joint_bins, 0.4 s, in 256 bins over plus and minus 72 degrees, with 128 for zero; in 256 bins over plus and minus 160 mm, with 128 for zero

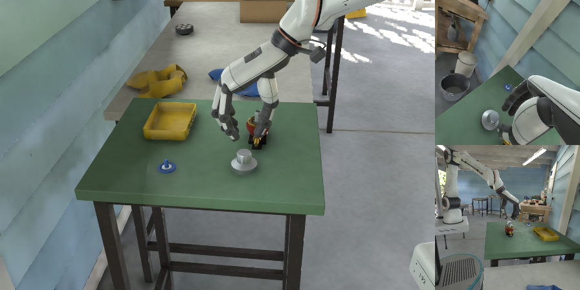R joints 55 6 110 27 54 -89, 459 -368 947, 0 0 -100, 100 -9 0, 30, tips 21 41 176, 30 93 178, 6 92 178, -18 93 172, -39 96 155. Torso joints 416. Camera 602 472 1458, -8 -84 -54, -99 12 -4

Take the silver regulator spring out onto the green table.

129 120 132 113 103 187 56 128 128 128 128 128 128 128 128 128 128 128 128 128 128 128 128
